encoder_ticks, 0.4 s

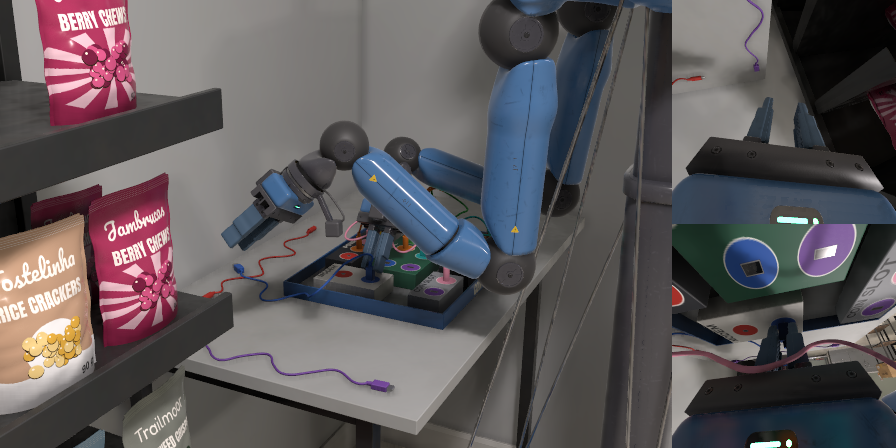R joints -32 0 112 30 -91 -52, 371 97 866, 0 58 -81, -100 0 0, 14. L joints 29 -6 140 0 -86 -34, 450 418 1010, 66 36 -66, -7 90 42, 32. Torso joints 662. Base. Camera -294 1459 1468, 45 -83 -33, -88 -48 -1
1683,2045,3323,2386,1011,1457,14,2375,1983,3642,2051,1073,1657,32,662,0,0,2048

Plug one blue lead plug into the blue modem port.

1682,2048,3324,2382,1008,1459,30,2377,1983,3640,2055,1073,1658,32,663,0,0,2048
